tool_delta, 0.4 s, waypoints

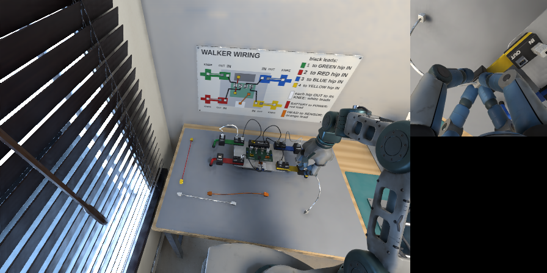R 426 692 442, 0 100 0, 14 0 99, 16, tips 0 -23 159, 13 0 159, 0 12 157, -14 0 159. Base. Camera 806, 0 75 66, 100 0 0

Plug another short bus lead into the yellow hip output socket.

R500511502500500501494t500501500i486500493m500495498r513500493
